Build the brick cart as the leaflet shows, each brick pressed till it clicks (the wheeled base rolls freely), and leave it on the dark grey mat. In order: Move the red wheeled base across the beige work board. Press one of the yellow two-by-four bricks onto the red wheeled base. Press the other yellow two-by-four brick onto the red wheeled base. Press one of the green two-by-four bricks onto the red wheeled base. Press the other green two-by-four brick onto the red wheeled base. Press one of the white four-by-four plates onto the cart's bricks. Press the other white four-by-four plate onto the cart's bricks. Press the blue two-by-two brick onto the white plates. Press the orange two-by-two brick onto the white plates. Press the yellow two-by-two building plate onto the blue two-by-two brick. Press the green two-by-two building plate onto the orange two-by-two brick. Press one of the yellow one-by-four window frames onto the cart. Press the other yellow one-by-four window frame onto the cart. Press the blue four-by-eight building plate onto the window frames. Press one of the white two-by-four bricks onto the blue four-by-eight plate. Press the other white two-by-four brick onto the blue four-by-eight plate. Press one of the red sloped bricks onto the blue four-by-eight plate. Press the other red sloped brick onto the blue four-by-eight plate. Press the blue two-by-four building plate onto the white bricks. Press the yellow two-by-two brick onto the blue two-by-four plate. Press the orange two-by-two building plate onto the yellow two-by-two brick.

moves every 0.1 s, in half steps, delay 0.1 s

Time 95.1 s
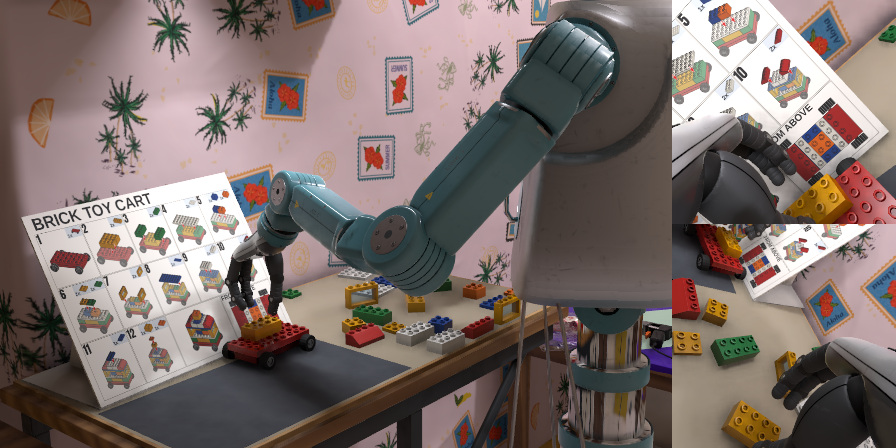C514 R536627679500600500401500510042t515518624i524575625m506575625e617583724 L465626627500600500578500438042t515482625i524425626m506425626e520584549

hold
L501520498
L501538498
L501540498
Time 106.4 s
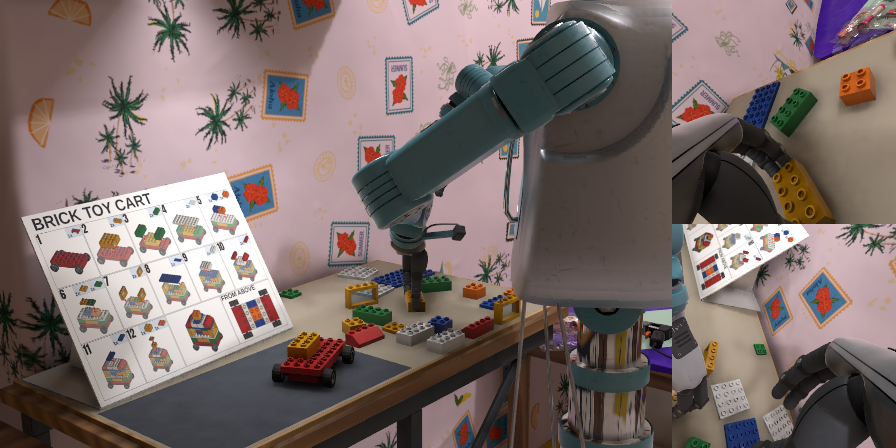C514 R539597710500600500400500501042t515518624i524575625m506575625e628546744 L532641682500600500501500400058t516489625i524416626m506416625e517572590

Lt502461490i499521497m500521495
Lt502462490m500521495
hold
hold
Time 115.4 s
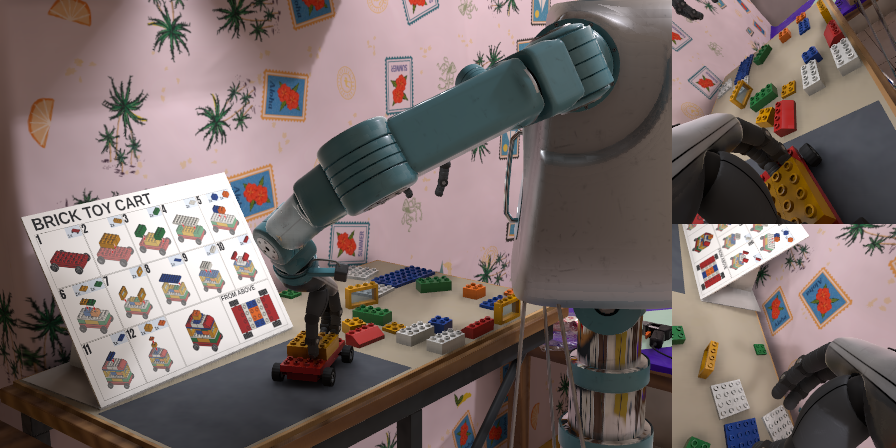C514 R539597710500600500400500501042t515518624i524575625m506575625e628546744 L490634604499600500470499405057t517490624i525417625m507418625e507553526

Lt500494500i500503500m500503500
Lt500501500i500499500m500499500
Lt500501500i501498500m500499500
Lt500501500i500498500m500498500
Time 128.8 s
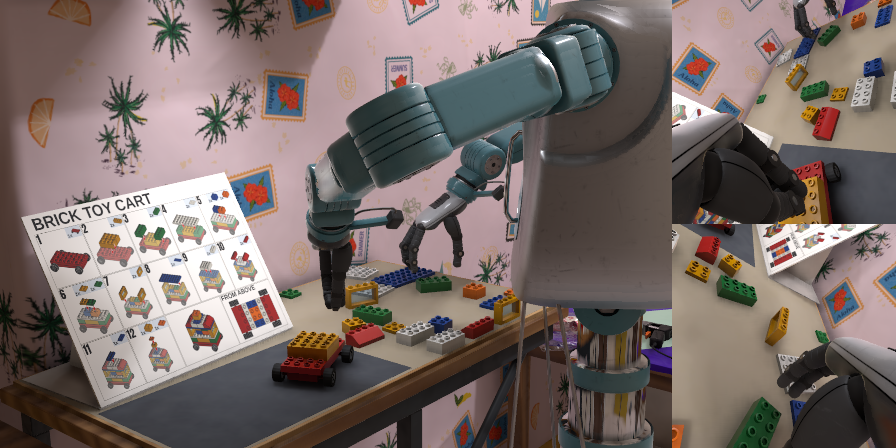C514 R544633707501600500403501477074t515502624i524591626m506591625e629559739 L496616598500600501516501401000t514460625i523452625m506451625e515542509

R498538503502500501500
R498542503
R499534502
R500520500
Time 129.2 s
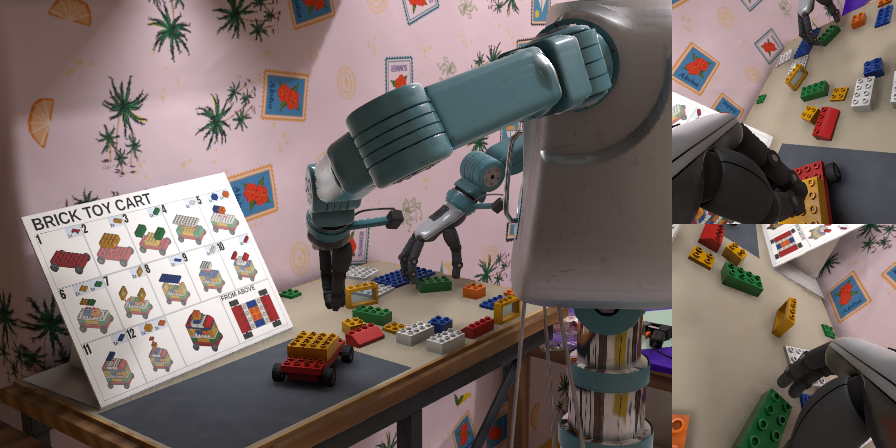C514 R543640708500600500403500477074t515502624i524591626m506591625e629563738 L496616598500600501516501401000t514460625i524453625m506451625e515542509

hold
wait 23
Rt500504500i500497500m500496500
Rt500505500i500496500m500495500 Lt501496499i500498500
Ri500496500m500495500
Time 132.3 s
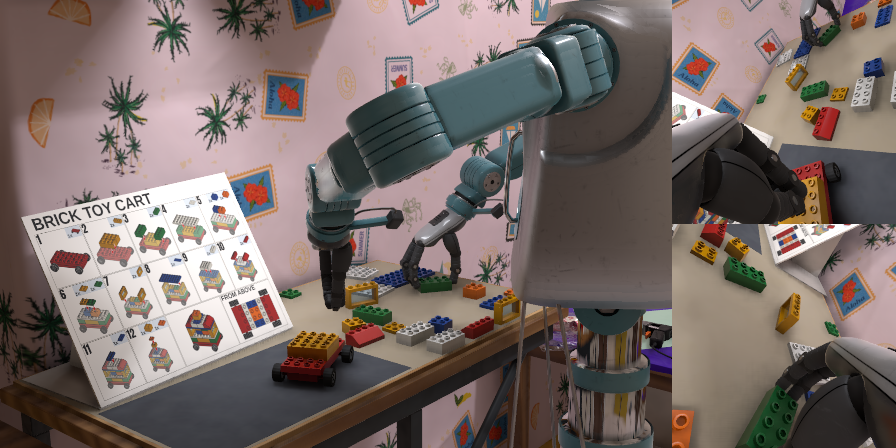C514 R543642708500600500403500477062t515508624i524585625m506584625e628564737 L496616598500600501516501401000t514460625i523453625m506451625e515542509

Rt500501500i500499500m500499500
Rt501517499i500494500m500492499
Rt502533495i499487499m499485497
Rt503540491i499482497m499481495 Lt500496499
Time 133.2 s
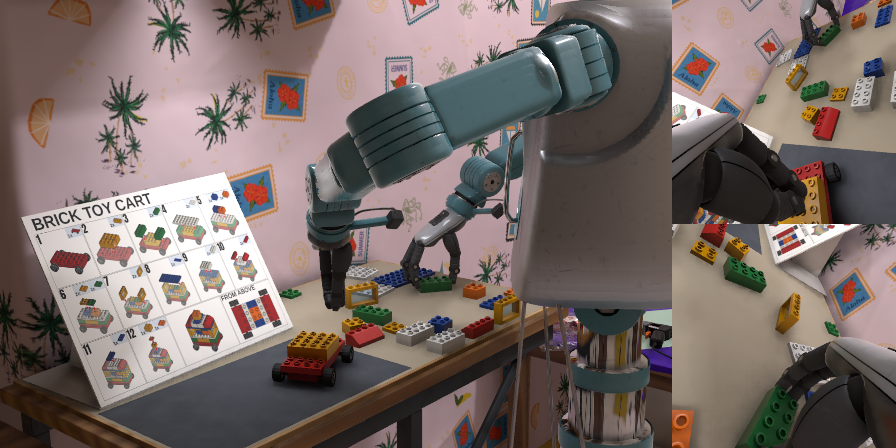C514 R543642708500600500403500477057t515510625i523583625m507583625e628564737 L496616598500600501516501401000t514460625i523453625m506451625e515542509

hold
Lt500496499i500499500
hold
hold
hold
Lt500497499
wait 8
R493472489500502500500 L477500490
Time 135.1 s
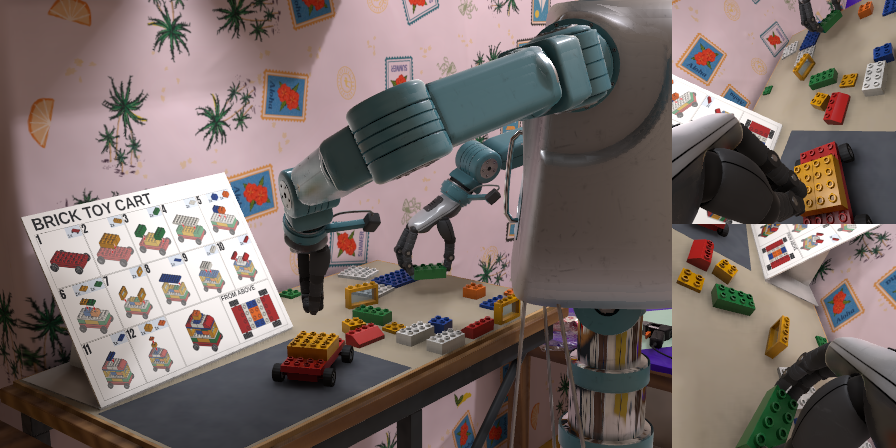C514 R539632699500600500401500483057t515511625i524583625m507583625e627566736 L486616593500600500516500401000t514460625i523453625m506451625e515541509

R443446404500516500500 L432500470
R443446401500516500500 L441500474
R443448401500516500500 L453500479
R442452399500516500500e389550421 L473500486
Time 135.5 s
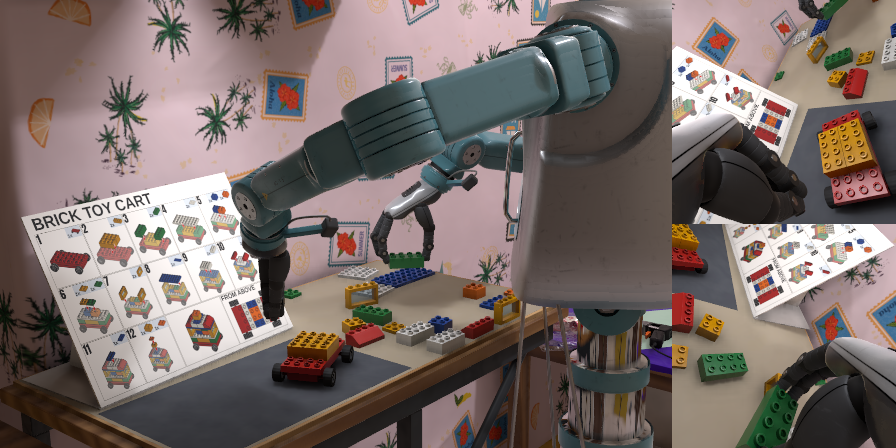C514 R526620679500600500400500495057t515511625i524583625m507583625e612583725 L473616588500600500516500401000t514460625i523453625m506451625e514540510

R441462397500516500500e388536412
R439478396500516500500
R439496393500514500500
R439510391500514500500
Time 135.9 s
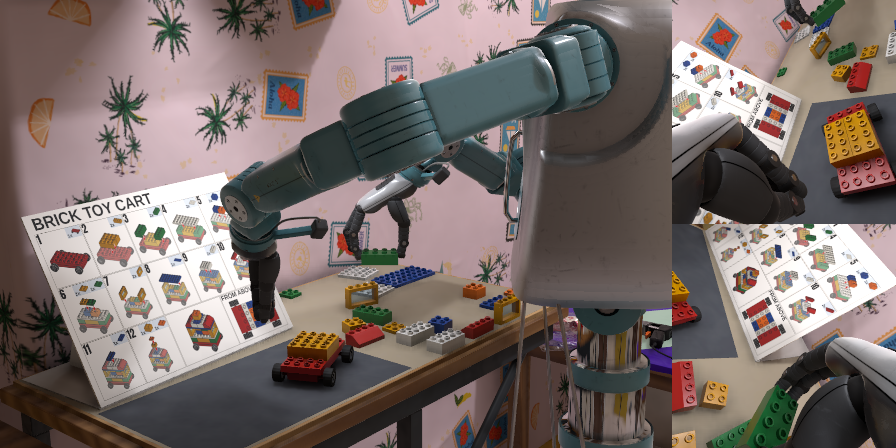C514 R513614657501600500400501507057t515511625i524583625m507583625e589592707 L470616586500600500516500401000t514460625i523453625m506451625e513540511

R439520393500516500500
R439526393500516500500
R440526395500514500500e438476411 L500500500498500499500
R444524403499512502500e432458434
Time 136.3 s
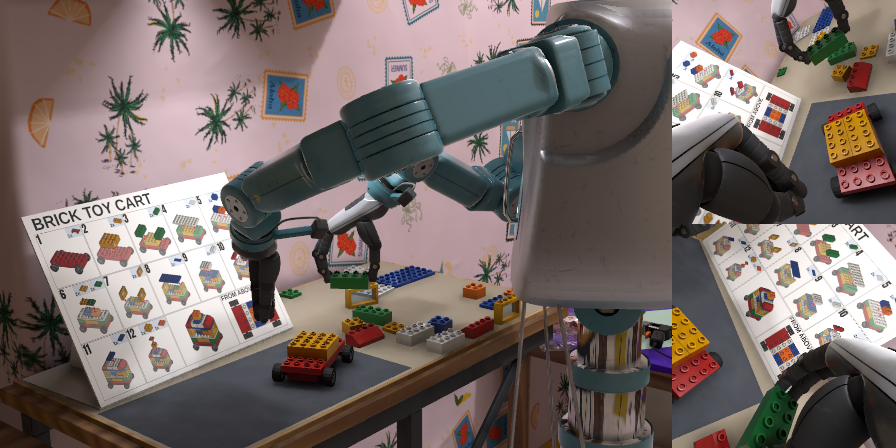C514 R500618634502600500402502519057t515511625i524583625m507583625e574593683 L470616586500600500516500401000t514460625i523453625m506451625e513540511

R450524418500512503500e434450448 L500500500500500500500
R464532439499512502500e451460459 Li501497500
R477536461499510502500e472474471
R488526483e488488486
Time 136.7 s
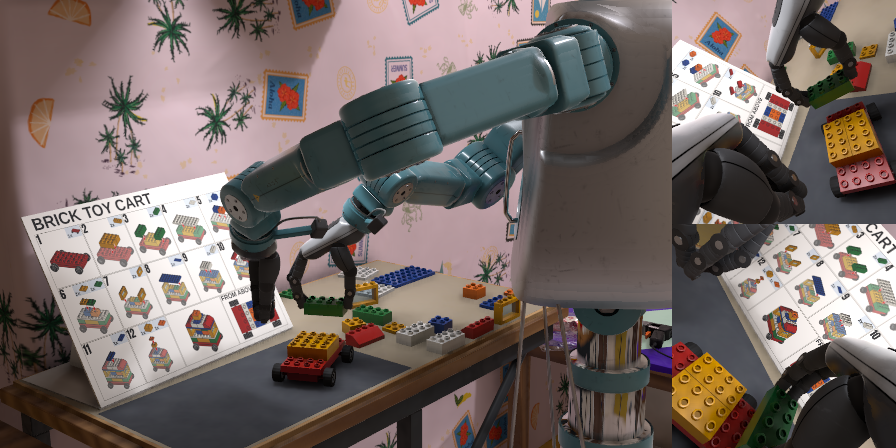C514 R491624619501600501404501527057t515511625i524583625m507583625e560583670 L470616586500600500516500401000t514460625i523453625m506451625e513540511

R497510495
hold
hold
hold
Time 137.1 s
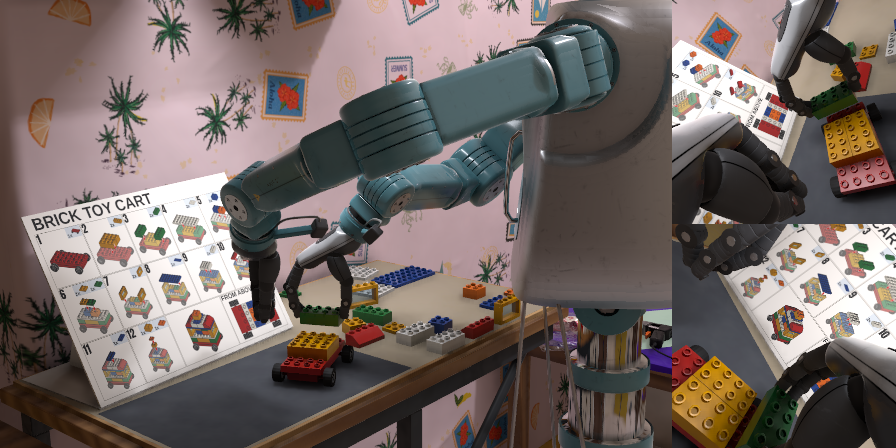C514 R490626617501600500404501528057t515511625i524583625m507583625e559582668 L470616586500600500516500401000t514460625i523453625m506451625e513540511

hold
hold
Rt504539490
hold
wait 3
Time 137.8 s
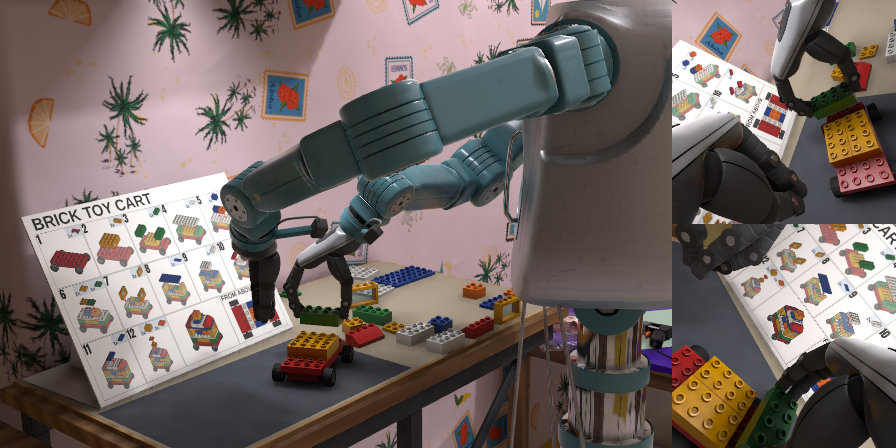C514 R490626617501600500404501528057t516511625i524583625m507583625e559582669 L470616586500600500516500401000t514460625i523453625m506451625e513540511

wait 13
Rt501526496i499487499m499486498
Rt500506500i500497500m500497500
Rt500499500i500501500m500501500
Rt500499500i500501500m500501500
Rt500499500i500502500m500502500
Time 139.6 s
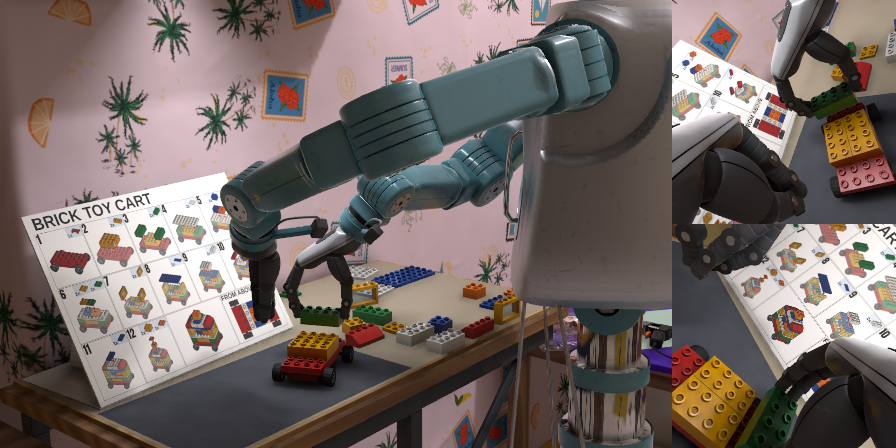C514 R490626617501600500404501528060t516509625i524584625m507583626e559582669 L470616586500600500516500401000t514460625i523453625m506451625e513540511

Rt500499500i500502500m500502500
Rt500493500i500507500m500507500
Rt500492500i500509500m500509500
Rt500495500i500506500m500506500
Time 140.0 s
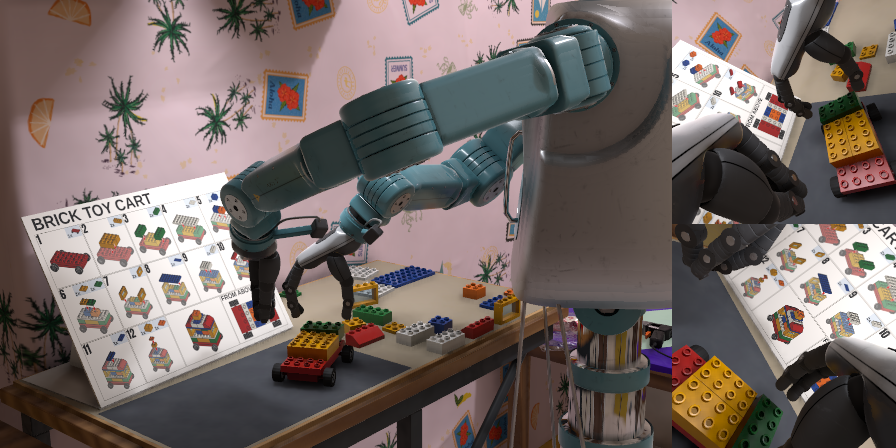C514 R490626617501600500404501528069t516504625i524589626m507588626e559582669 L470616586500600500516500401000t514460625i523453625m506451625e513540511

Ri500501500m500501500
Rt500501500
hold
Ri500499500
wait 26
R501500496
R502502491499502502500e496494499
hold
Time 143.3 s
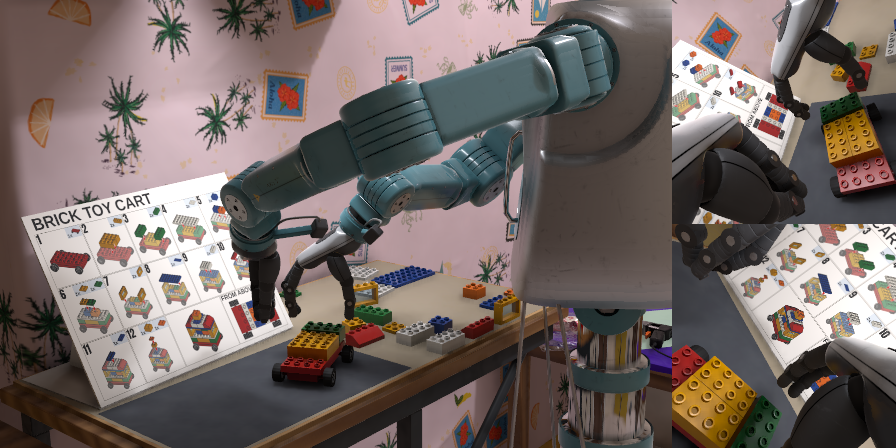C514 R490626617501600500404501528075t516502625i524591626m507592626e559582668 L470616586500600500516500401000t514460625i523453625m506451625e513540511

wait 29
Lt501496499
hold
hold
hold
R502516501e496496505
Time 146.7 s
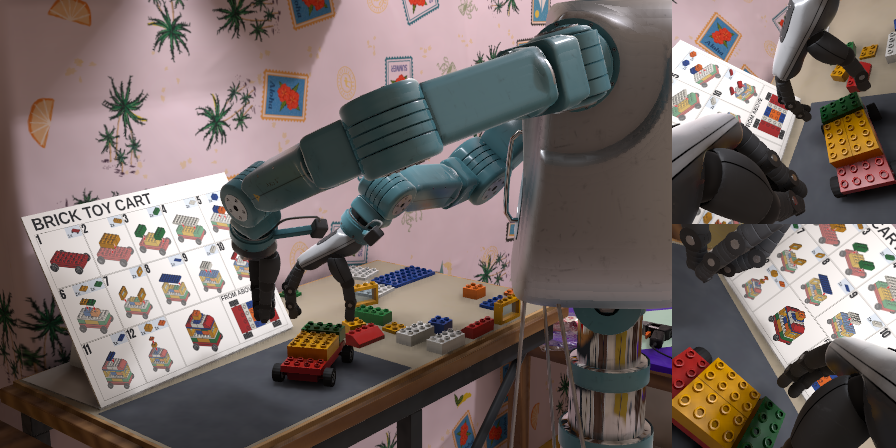C514 R490626616500600499404500529075t516502625i524591626m507592626e558581668 L470616586500600500516500401000t514460625i523452625m506451625e513540511

R502530504501502498500e494494508
R502532504e493494505
R502524501e496496505
R502512501 Lt500497499
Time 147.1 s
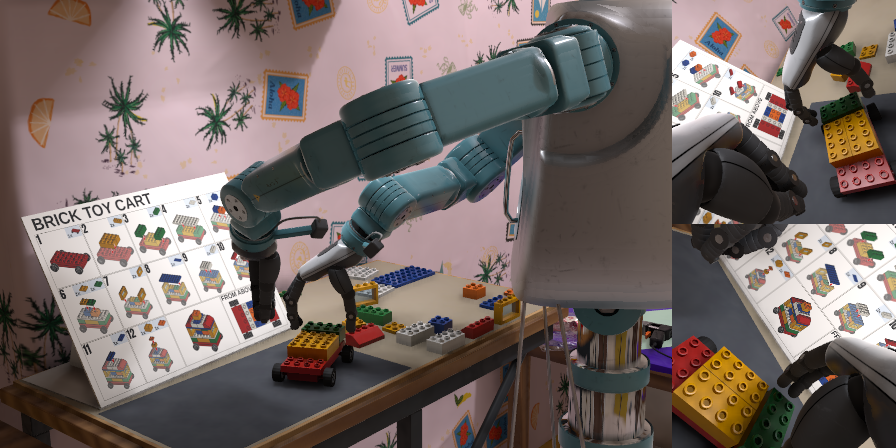C514 R491631617501600500405500530075t516502625i524591626m507592626e557580669 L470616586500600500516500401000t514460625i523452625m506451625e513540511

hold
R500500500
hold
Li501498500
hold
Rt500503500i500496500m500496500
Rt500504500
Ri500496500m500495500
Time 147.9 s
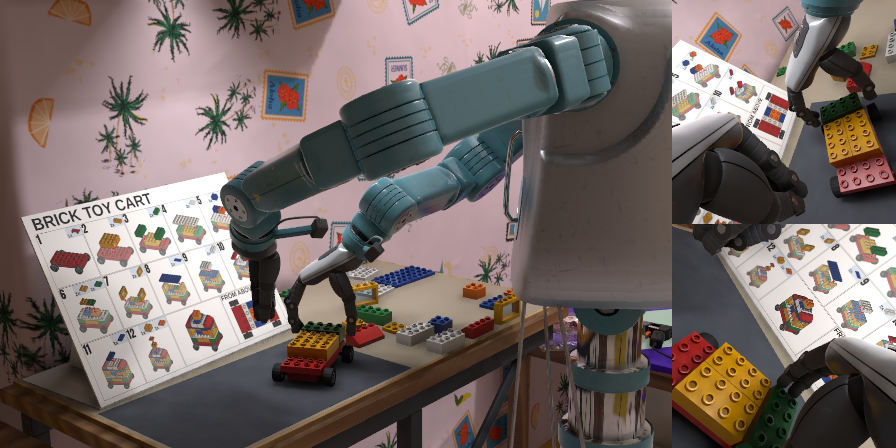C514 R491632617501600500405501530072t516503625i524590626m507590626e557580670 L470616586500600500516500401000t514460625i524453625m506451625e513540511

Rt499504500i500496500m500495500
Ri500496500m500495500
Rt500504500i500496500m500495500
Ri500495500m500494500
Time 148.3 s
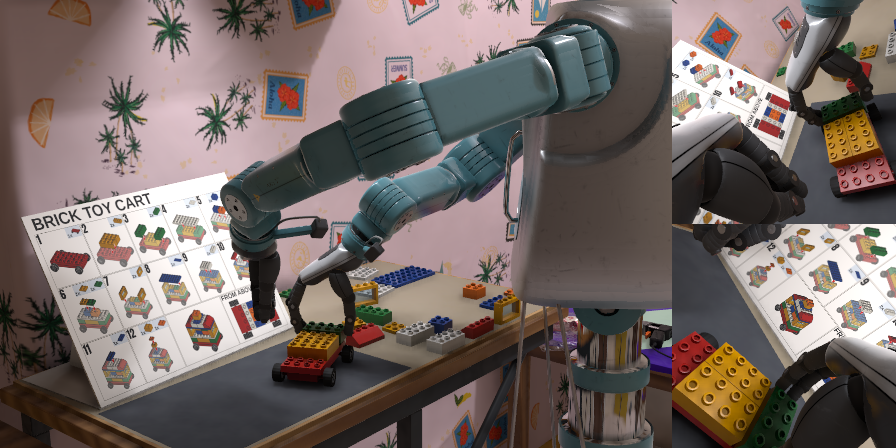C514 R491632617501600500405501530062t515507625i524584626m507584626e557580670 L470616586500600500516500401000t514460625i524453625m506451625e513540511

Rt500499500m500499500
Rt500503500i500499500m500498499
Rt501519499i499493500m500492498
Rt502534495i499486499m499485496
Rt503540491i499482497m499482495
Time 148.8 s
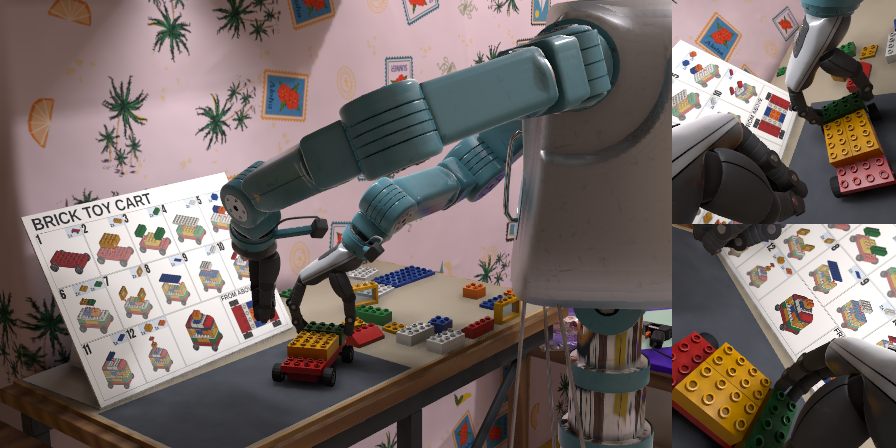C514 R491632617501600500405501530060t515507625i524582626m507582625e557580670 L470616586500600500516500401000t514460625i524453625m506451625e513540511

Rt502538492m499481495
Rt502539491i499479497m500479495
Ri498479497
hold
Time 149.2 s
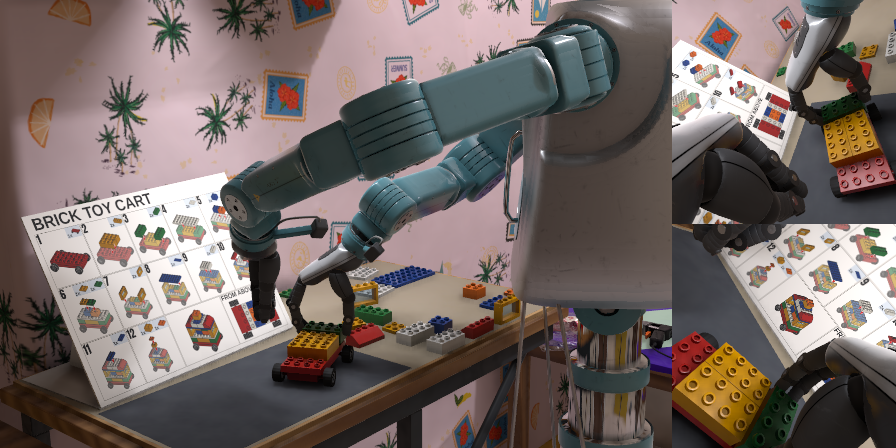C514 R491632617501600500405501530057t515510625i524582625m506582625e557580670 L470616586500600500516500401000t514460625i524453625m506451625e513540511

hold
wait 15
R500494500
R500488500e489490507
R500490500e489488507
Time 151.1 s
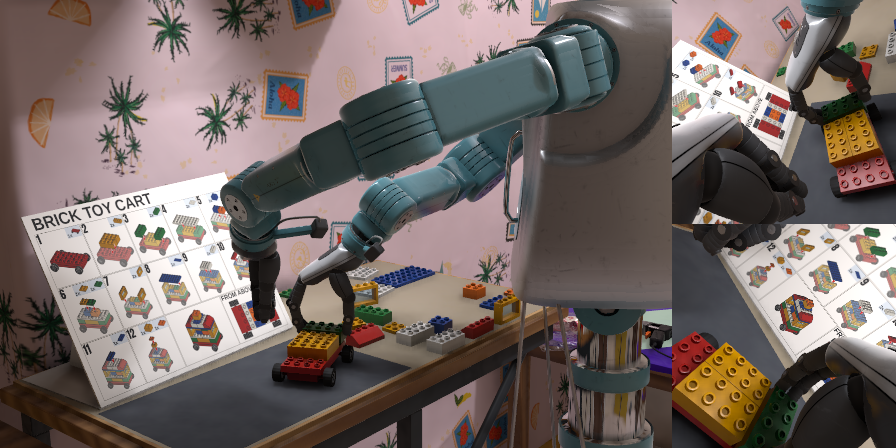C514 R491632617501600500405501530057t515510625i524582626m507582625e557580670 L470616586500600500516500401000t514460625i524453625m506451625e513540511

hold
hold
R500500500
hold
Lt501496499
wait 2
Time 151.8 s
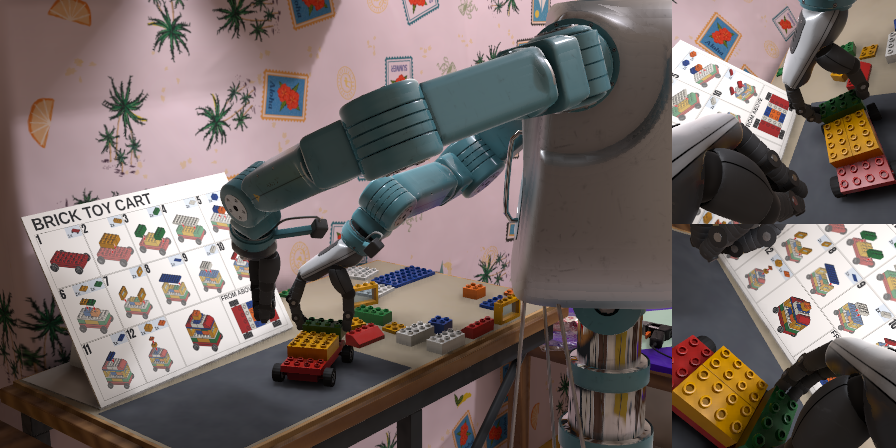C514 R491631617501600500405501530057t515510625i524582626m507582625e556578671 L470616586500600500516500401000t514460625i524453625m506451625e513540511

hold
hold
hold
hold
Lt500497499
hold
hold
hold
hold
Rt504539491 Lt500496499
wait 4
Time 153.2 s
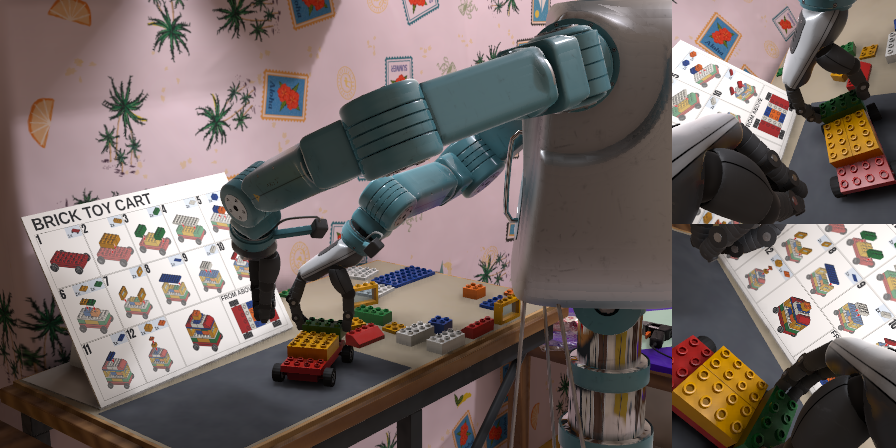C514 R491631617501600500405501530057t516509625i523582626m507581625e556578671 L470616586500600500516500401000t514460625i524453625m506451625e513540511

hold
hold
hold
hold
hold
hold
hold
hold
Rt502539491i499480497m499480495
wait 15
Rt501539490
hold
hold
hold
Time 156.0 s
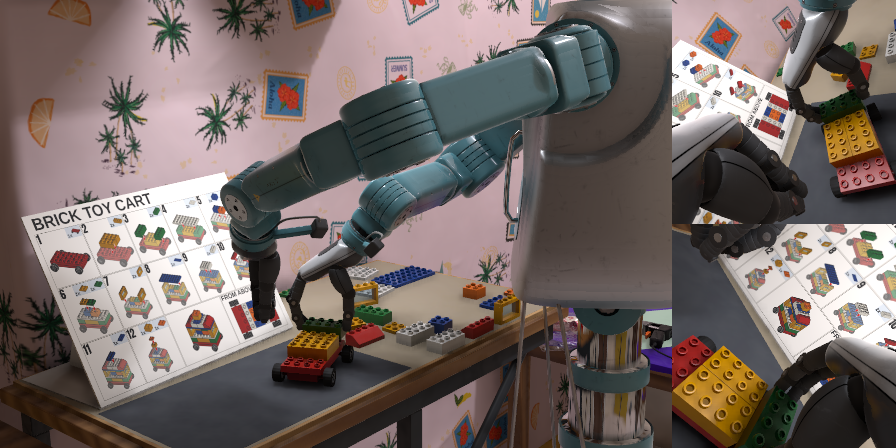C514 R491631617501600500405501530057t515509625i524582626m507582625e556578671 L470616586500600500516500401000t514460625i524453625m506451625e513540511

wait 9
Rt504539491 Li500498500
hold
hold
hold
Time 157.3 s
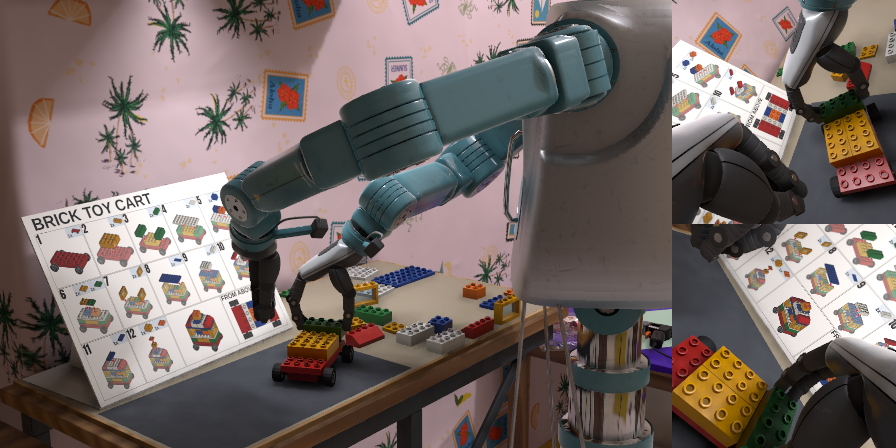C514 R491631617501600500405501530057t515509624i524582626m507582626e556578671 L470616586500600500516500401000t514460625i523453625m506451625e513540511

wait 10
R498502499500498503500 Lt500497499i501497501m500499500
R497504498502496504500e495494503 Lt500502499i502491502m500495500
R498506496e490490503 Lt500508499i502487501m501488500
R498506496e492490501 Lt500511500i501486501m500487501
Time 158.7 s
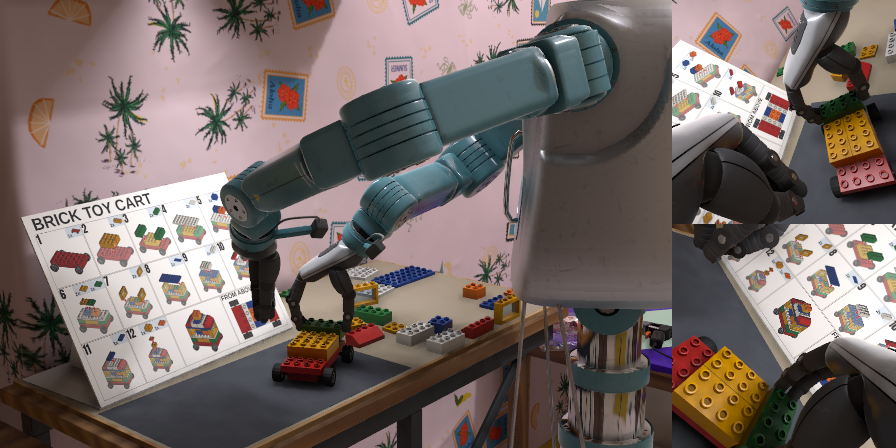C514 R491631617499600500404499529057t515509624i524582626m507582626e556578671 L470616586500600500516500401000t514460624i524451625m506450625e513540511

R497508498e497494498 Li500487500m500489500
R497508498500498500500 Li500492499
R498512499 Lt501502500i499497499
R500520500
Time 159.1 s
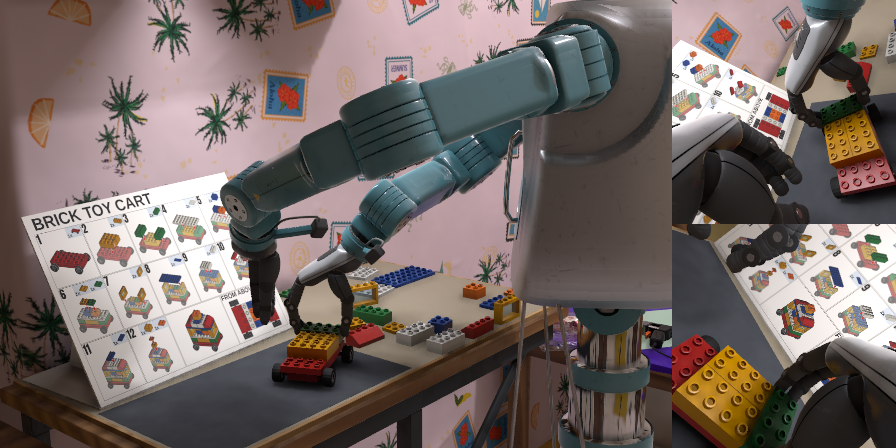C514 R490633616499600501404499528057t515509624i524582626m507582626e554577670 L470615586500600500516500401019t514470624i524436626m506436625e513540511

R502528501 Lt501500500
R502534504
hold
hold
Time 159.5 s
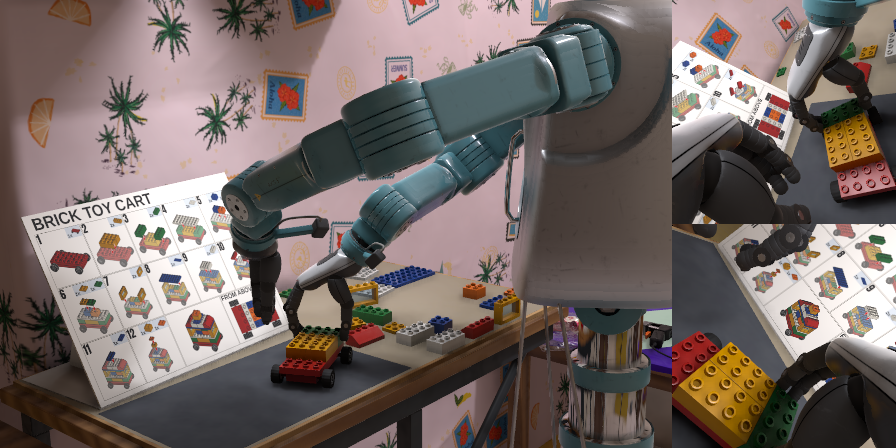C514 R490634615498600500404498527057t515509624i524581625m507581625e555577669 L471615586500600500516500401020t515471624i524436625m506435625e513540511

R504516508
R504508508
R503508505
R503508502
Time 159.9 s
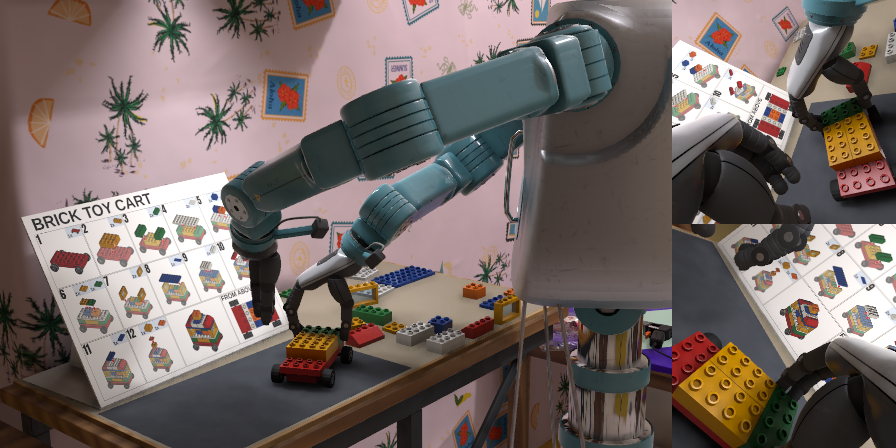C514 R490634616498600500404498527057t515509624i524581625m507581625e555577670 L471616586500600500516500401020t515471624i524436625m506435625e513540511

hold
R502508501
hold
R500500500500500500500
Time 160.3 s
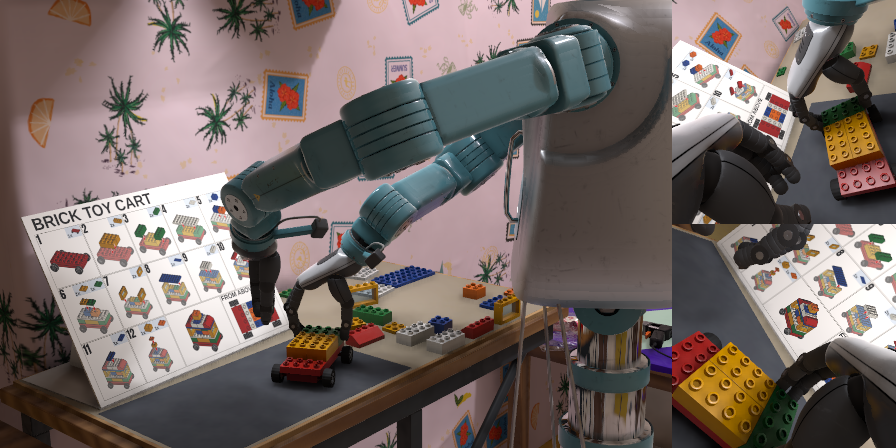C514 R490634616498600501404498527057t515509624i524581625m507581625e555577670 L471615586500600500516500401020t515471624i524436625m506435625e513540511

hold
hold
hold
Rt501525497i499488499m499487498 Lt500505500i500495500m500495500
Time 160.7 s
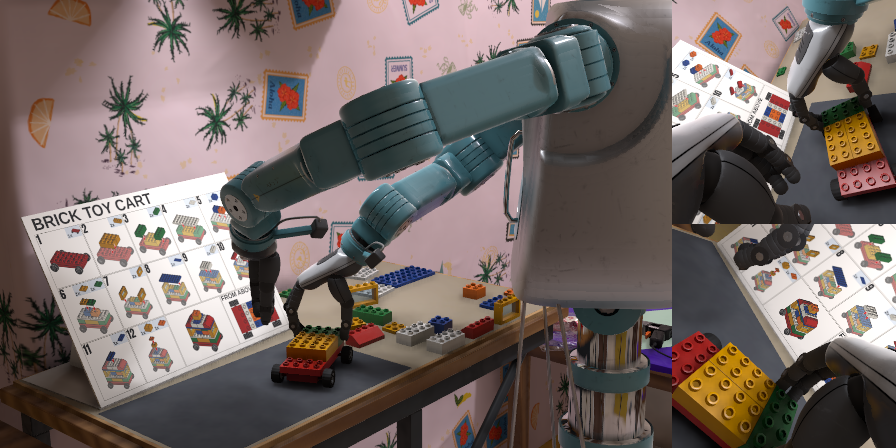C514 R490634616498600501404498527057t515509624i524581625m507581625e555577670 L470616586500600500516500401020t515471624i524436625m506435625e513540511

Rt500504500i500498500m500498500 Lt500511500i500489500m500490500
Rt500499500i500501500m500501500 Lt500516500i500484500m500485500
Rt500499500i500501500m500501500 Lt500518500i500482500m500483500
Rt500499500i500502500m500502500 Lt500518500i500482500m500482500
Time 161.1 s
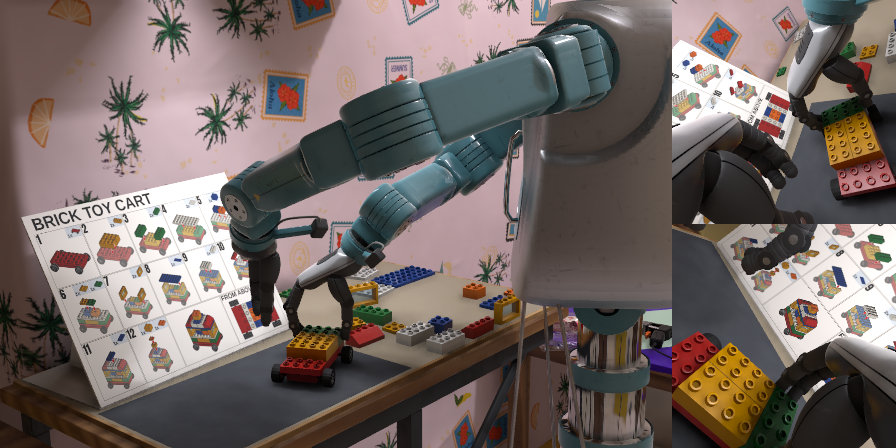C514 R490634616498600501404498527060t515507624i524582626m507582626e555577670 L470615586500600500516500401038t515480624i524426625m506427625e513540511

Rt500498500i500502500m500502500 Li500488500
Rt500494500i500508500m500507500
Rt500493500i500509500m500509500
Rt500496500i500506500m500506500
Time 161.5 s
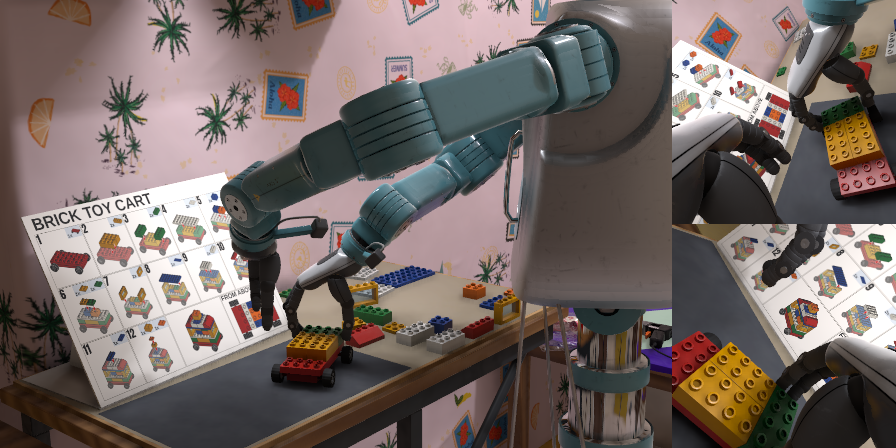C514 R490634616498600501404498527066t515505624i524586626m507586626e555577670 L470616586500600500516500401072t515497624i524409625m506409625e513540511

Rt500499500
Rt500502500
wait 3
R501490506
R503466515500498500500
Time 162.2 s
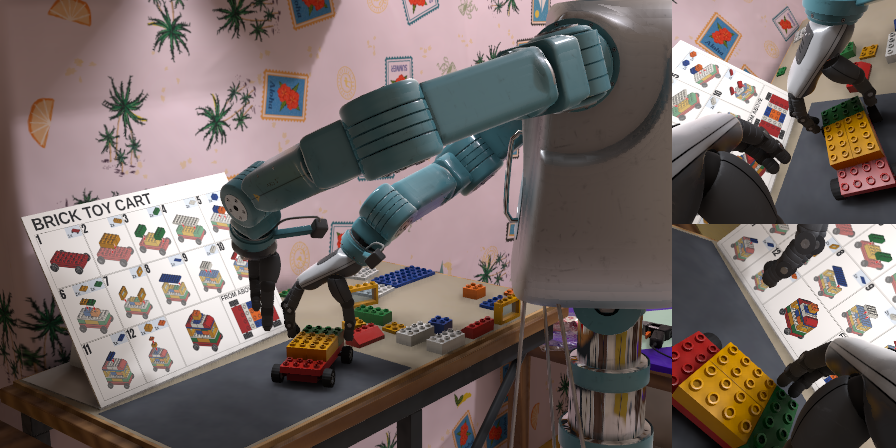C514 R490634616498600501404498527075t515502624i524592626m507592626e555577670 L470616586500600500516500401074t515498624i524409625m506409625e513540511

R512446537501496498500e488482557 L506502512500496500500
R522444573500492497500e496482596 L519506538500488500500
R528452603498488499500e513486622 L532510566500482500500
R531458616498488499500e528486626 L545514589500476500500e477514535
